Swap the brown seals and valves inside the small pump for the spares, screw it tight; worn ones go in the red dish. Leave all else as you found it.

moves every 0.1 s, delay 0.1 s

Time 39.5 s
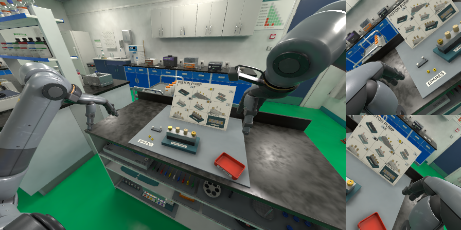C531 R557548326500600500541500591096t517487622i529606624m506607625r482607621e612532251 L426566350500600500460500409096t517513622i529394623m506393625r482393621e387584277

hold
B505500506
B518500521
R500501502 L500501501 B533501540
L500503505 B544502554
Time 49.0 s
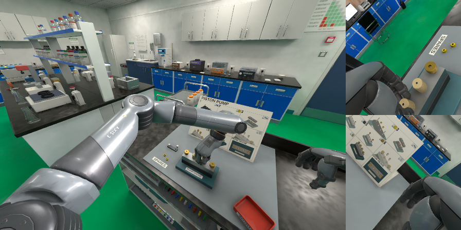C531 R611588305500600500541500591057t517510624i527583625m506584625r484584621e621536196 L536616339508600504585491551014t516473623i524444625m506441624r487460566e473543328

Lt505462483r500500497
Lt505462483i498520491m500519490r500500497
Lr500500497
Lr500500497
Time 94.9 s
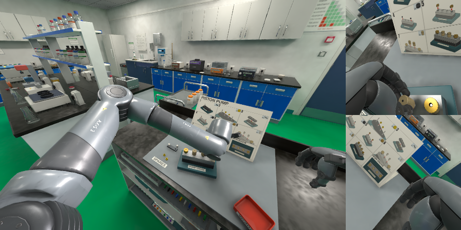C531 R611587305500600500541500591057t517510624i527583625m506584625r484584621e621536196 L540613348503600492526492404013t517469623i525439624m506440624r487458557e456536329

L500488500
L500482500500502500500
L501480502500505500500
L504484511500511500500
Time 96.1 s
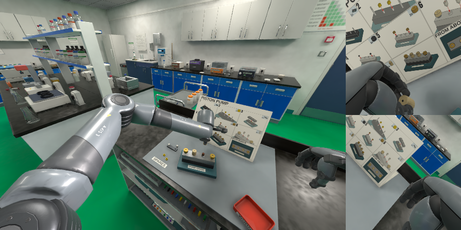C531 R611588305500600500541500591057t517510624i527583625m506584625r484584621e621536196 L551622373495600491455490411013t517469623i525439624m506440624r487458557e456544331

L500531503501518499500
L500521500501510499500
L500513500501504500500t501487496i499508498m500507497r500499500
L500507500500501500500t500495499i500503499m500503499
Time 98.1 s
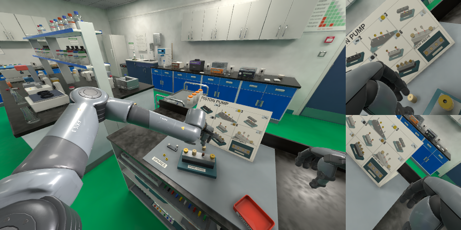C531 R611588305500600500541500591057t517510624i527583625m506584625r484584621e621536196 L543607356502600502432503427020t517472624i525435624m506435625r487460566e438537328

L489507476502502498500
L495511488
L499510496
L500505499
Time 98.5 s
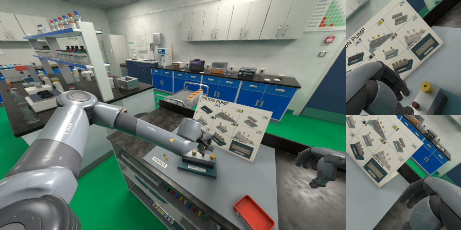C531 R611588305500600500541500591057t517510624i527583625m506584625r484584621e621536196 L539610347505600505431507428020t517472624i525435624m506435625r487460566e430539326

hold
hold
hold
L502502500
L504504500
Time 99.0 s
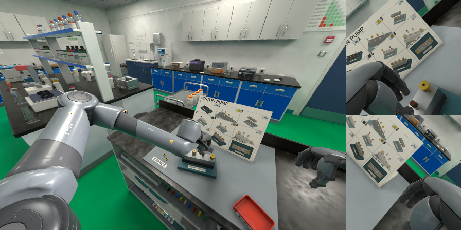C531 R611588305500600500541500591057t517510624i527583625m506584625r484584621e621536196 L539610347505600505431507428020t517472624i525435624m506435625r487460566e430540326

L503507500e504502502
L500510500e503501501
L499511500501500500500e501504501
L499510500t500497500i500502500m500504500
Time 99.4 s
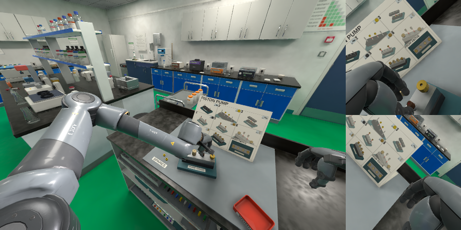C531 R611588305500600500541500591057t517510624i527583625m506584625r484584621e621537196 L540613347505600505431507428020t517472624i525435624m506435625r487460566e431541327

L500508500t500495500i500504500m500506500
L500505500m500506499
L500503500t500496500i500504500m500506499
Lt500496500i500504500m500505500
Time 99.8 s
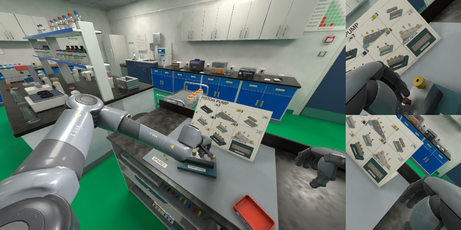C531 R611587305500600500541500591057t517510624i527583625m506584625r484584621e621536196 L540617347505600505431507428012t517468624i525438624m506441625r487460566e432543327

Lt500496500i500504500m500504500
Lt500495500i500504500m500505500
Lt500497499i500501499m500501499
Lt501494498i500503499m500501499r500500498
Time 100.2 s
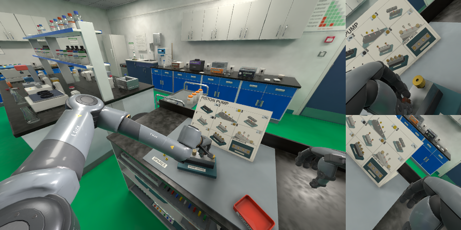C531 R611587305500600500541500591057t517510624i527583625m506584625r484584621e621536196 L540617347505600505431507428005t517465624i525441625m506446625r487460566e432543327

L500499500t501492497i500504498m500501498r500500497
L500493500t501493498
L500485500t501493498i500506498m500503499r500500497
L500477499500501500500m500502500r500500497
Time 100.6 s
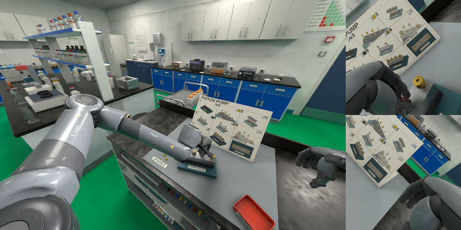C531 R611587305500600500541500591057t517510624i527583625m506584625r484584621e621536196 L540616347505600505431507428003t516463623i525441624m506447623r487460564e432542327

L502472497500503500500r500500497
L506475490500507500500t502493498r500500497
L512481480500512500500
L520489466500517500500r500499497e509490501
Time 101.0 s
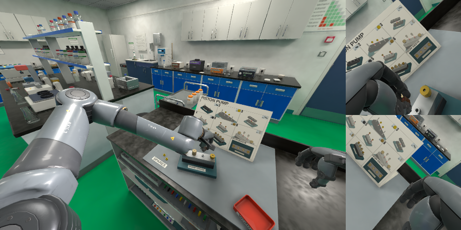C531 R611587305500600500541500591057t517510624i527583625m506584625r484584621e621536196 L541605345505600505427507432002t516463623i525441624m506448624r487460560e430537326

L527495454500520500500e517493504
L530501449500521500500e523498506
L530506448500521500500r500499499e527503507
L530510448499521500500e530506507
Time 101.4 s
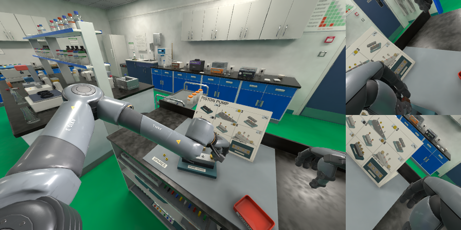C531 R611588305500600500541500591057t517510624i527583625m506584625r484584621e621536196 L551603327506600504411507455002t516463623i525441624m506448624r487459557e437534327

L529514449499521500500e534508506
L529518451500521500500t502492497r500499500e537510505
L528522452500521499500t502491497i499507498m500502499e539514503
L525528457500520499500t502490497
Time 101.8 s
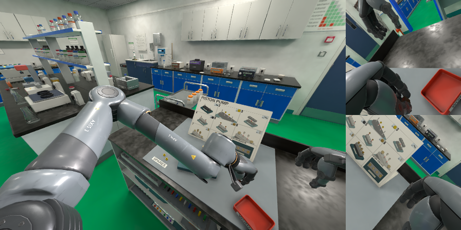C531 R611587305500600500541500591057t517510624i527583625m506584625r484584621e621536196 L563609304506600502401506486002t517463623i525441624m506448624r486458557e453537330

L521531463500520500500i499508497
L515530474500520500500
L509526486500519499500
L504519494499515499500
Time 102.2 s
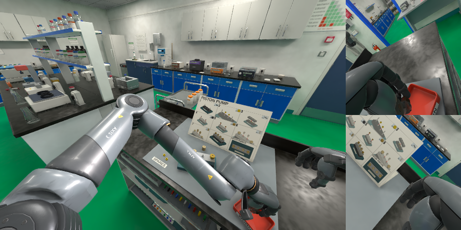C531 R611588305500600500541500591057t517510624i527583625m506584625r484584621e621536196 L572622287506600500402506517001t516462623i525441624m506449623r486457557e467544329

L501513498499510499500
L500506500500505500500t502492498i499507498m500501500
Lt502494498m500499500
hold
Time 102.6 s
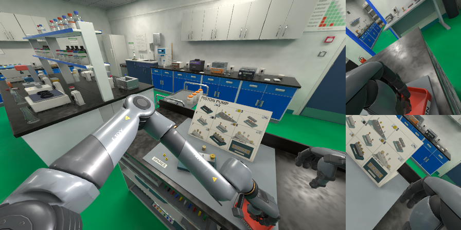C531 R611588305500600500541500591057t517510624i527583625m506584625r484584621e621536196 L573628285506600498406507534001t516462623i525441624m506449623r486457557e472543328

hold
L500502498500502499500m500500501
L501505496500503499500
L500508497
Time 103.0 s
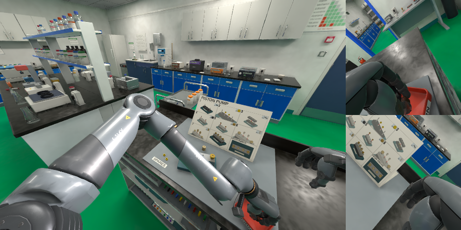C531 R611588305500600500541500591057t517510624i527583625m506584625r484584621e621536196 L573628285507600498407507535002t516463623i525441625m506448623r486457557e472543328

L500511499
L500512500
L499512500
L499508500
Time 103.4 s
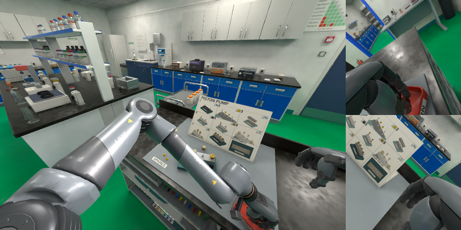C531 R611588305500600500541500591057t517510624i527583625m506584625r484584621e621536196 L573633284507600498407508536002t516463623i525441625m506448624r486457557e473547328

L500505500t502495499i500505499
L500503500t501498500i500502500
Lt500501500i500499500
Lt500501500m500498500
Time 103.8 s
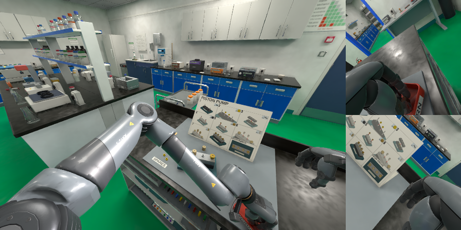C531 R611588305500600500541500591057t517510624i527583625m506584625r484584621e621536196 L573635284507600498407508536002t517463623i525441625m506448624r486457557e473550329

Lt500502499i500498499m500497500
Lt500502500i500498500m500496500
Lt500506500i501494500m500492500r500501501
Li500496500m500490500r500501505
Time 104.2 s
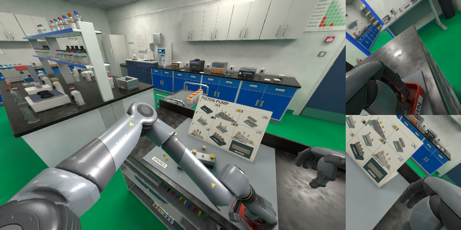C531 R611588305500600500541500591057t517510624i527583625m506584625r484584621e621536196 L573635284507600498407508536007t516465623i525439625m506446624r486457557e473550329

Li500499500r500503507
Lm500496501r500502507
Lr500501505
hold
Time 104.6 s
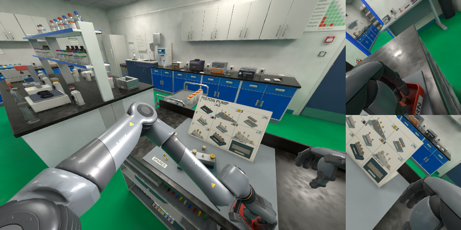C531 R611588305500600500541500591057t517510624i527583625m506584625r484584621e621536196 L573635284507600498407508536018t516470623i525436625m506436624r487460564e473550329

L500501500e497511502
L499501500500500501500e492522502
L499501500e488525502
L499501500e491518501
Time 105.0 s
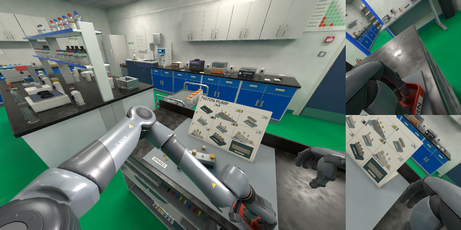C531 R611588305500600500541500591057t517510624i527583625m506584625r484584621e621536196 L573636284507600498407507536018t516470623i525436625m506436625r487460566e471555329

Le496510500
hold
hold
hold
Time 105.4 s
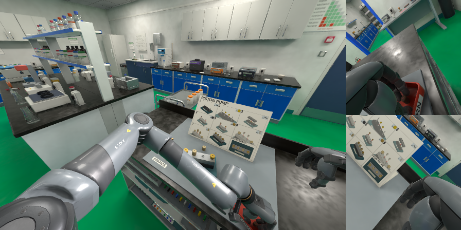C531 R611588305500600500541500591057t517510624i527583625m506584625r484584621e621536196 L573636285507600498407507536018t516470623i525436625m506436625r487460566e469560329

L500491500
L500480501500502500500
L498467504500508500500
L496459509501514501500t500503501i500497500m500497500e499452499
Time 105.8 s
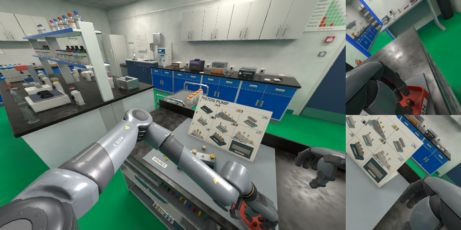C531 R611588305500600500541500591057t517510624i527583625m506584625r484584621e621536196 L573630285506600497408507539018t516470623i525436625m506436625r487460566e469557329

L491464515501519501500t500505501i500495500m500495500e492475500
L486473518501522501500e486506503
L483478520500523502500e484522504
L479479528501528503500e491520502
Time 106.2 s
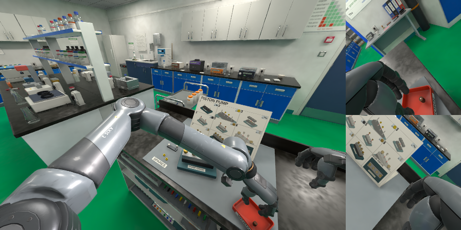C531 R611588305500600500541500591057t517510624i527583625m506584625r484584621e621536196 L569616292505600498423505564027t516475624i525431625m506431625r487460566e465546330

L473479538502535503500e497513501
L468481543502539502500e501507500
L466485546502541502500e507503499
L465489548503541502500e511499499
